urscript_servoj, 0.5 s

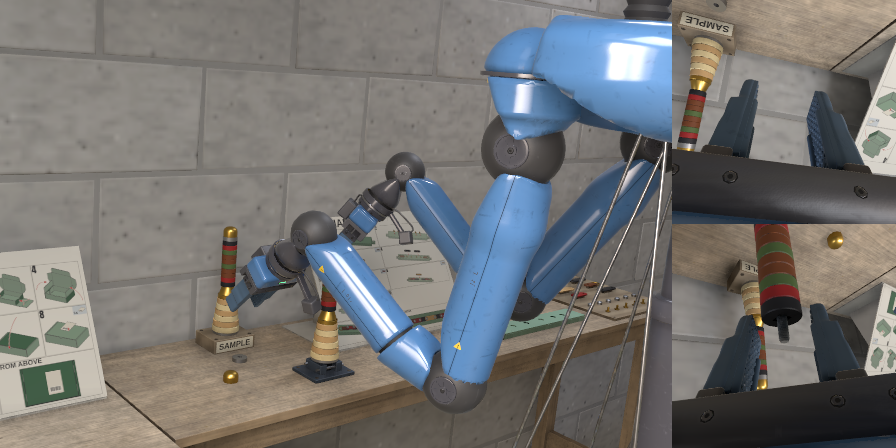R joints -32 26 112 3 -102 -3, 556 89 242, 48 34 -81, -58 81 0, 43. L joints 15 4 128 11 -86 -12, 553 301 189, 72 0 -69, 0 100 0, 43. Torso joints 617. Base. Camera -514 1198 622, 68 -71 -20, -71 -70 8
servoj([-0.5514, 0.4599, 1.9469, 0.0444, -1.7805, -0.0497]) # right
rq_move(138) # right
servoj([0.2646, 0.0646, 2.2277, 0.1891, -1.5025, -0.2028]) # left
rq_move(139) # left
set_torso([0.617])
set_base([0.000, 0.000, 0.0000])

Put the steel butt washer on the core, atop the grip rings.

servoj([-0.4888, 0.3612, 2.1572, 0.0215, -1.8905, -0.0209]) # right
servoj([0.1850, 0.1012, 2.0343, 0.2120, -1.3549, -0.2546]) # left
rq_move(131) # left
set_base([0.000, 0.000, 0.0001])
